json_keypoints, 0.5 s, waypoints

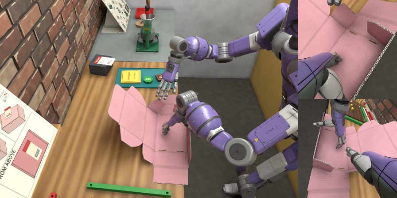R 498 -186 908, -10 -17 -98, 50 84 -20, 28, tips 56 104 74, 27 140 101, 4 153 102, -18 144 97. L 449 38 820, -43 19 -88, -81 35 47, 96, tips 15 14 122, 21 -130 107, 4 -131 108, -13 -131 104. Base. Camera 566 803 1752, 4 -73 -69, -100 -5 -1
{"right": {"points": [510.6, -164.7, 1025.6, 485.9, -205.9, 913.0, 510.1, -165.3, 903.2], "thumb": [55.8, 103.5, 74.4], "index": [26.5, 140.4, 100.8], "middle": [4.3, 153.2, 102.2], "ring": [-17.8, 144.4, 97.3]}, "left": {"points": [500.2, 15.8, 926.4, 401.7, 58.8, 847.6, 495.7, 18.1, 793.2], "thumb": [14.6, 13.5, 121.9], "index": [21.1, -129.7, 107.1], "middle": [4.1, -130.8, 107.8], "ring": [-12.7, -130.6, 104.0]}, "base": [0.0, 0.0, 0.000]}

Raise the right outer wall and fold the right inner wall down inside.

{"right": {"points": [393.1, -255.7, 960.9, 382.4, -280.6, 841.5, 400.5, -235.4, 840.4], "thumb": [56.5, 104.0, 74.5], "index": [26.9, 143.2, 97.1], "middle": [4.6, 153.0, 102.2], "ring": [-17.8, 144.7, 98.2]}, "left": {"points": [499.9, 16.9, 915.8, 397.6, 60.2, 842.2, 489.6, 21.5, 783.0], "thumb": [13.3, 11.4, 122.2], "index": [21.1, -129.8, 107.0], "middle": [4.0, -129.2, 111.2], "ring": [-12.7, -131.6, 103.8]}, "base": [0.1, -0.1, 0.000]}
